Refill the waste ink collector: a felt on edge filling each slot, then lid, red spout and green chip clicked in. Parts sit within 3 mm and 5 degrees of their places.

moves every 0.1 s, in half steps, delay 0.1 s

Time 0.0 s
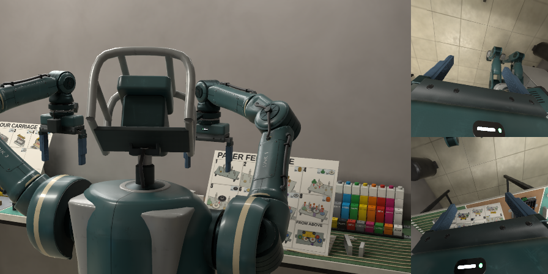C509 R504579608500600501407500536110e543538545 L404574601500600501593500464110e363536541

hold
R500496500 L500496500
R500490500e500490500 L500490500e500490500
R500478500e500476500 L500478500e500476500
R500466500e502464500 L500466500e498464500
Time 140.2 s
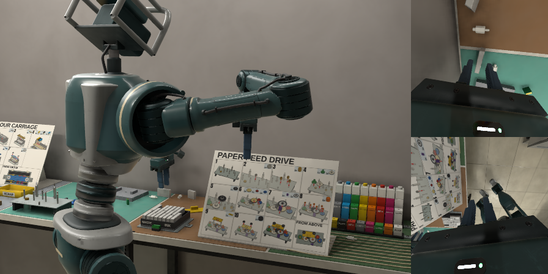C509 R532572616500600500493500400019e550523544 L460637777506599512452513413030e405550728

hold
hold
hold
L500500498
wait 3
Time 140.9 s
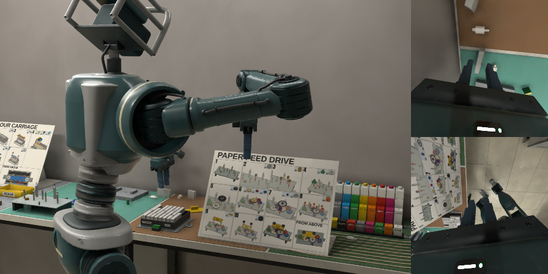C509 R532572616500600500493500400019e550523544 L460637777506599512452514413030e404550728

L498510502500500498494
L498518504
L500522504
L502520502
L500514502
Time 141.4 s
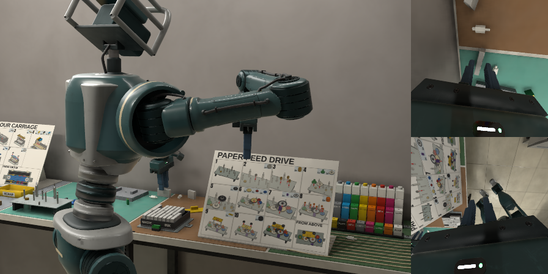C509 R532572616500600500493500400019e550523544 L460640778507599512452514413024e405551728

L500506500
L500502500
hold
L500500500500500500476
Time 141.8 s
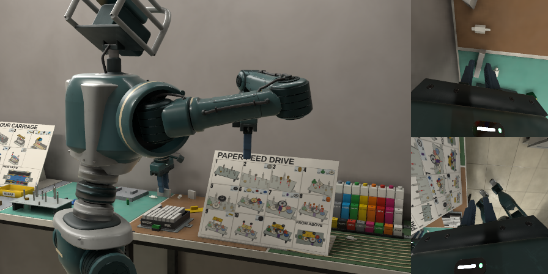C509 R532572616500600500493500400019e550523544 L460642778507599512452514413024e406552728

L500500500
hold
hold
hold
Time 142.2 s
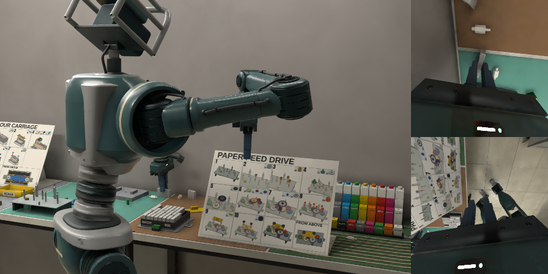C509 R532572616500600500493500400019e550523544 L460642778507599512452514413009e406552728

hold
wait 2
L498482498
L497460494500498500500
L500436480500486500500e470464500
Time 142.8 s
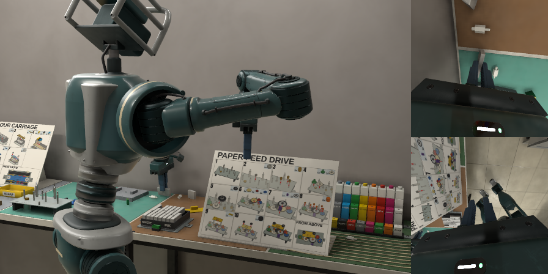C509 R532572617500600500493500400019e550523544 L459639777507599512452514413008e406551728

L505426462500470502500
L514438437498454502500
L522460416496444502500
L528482401496438500500
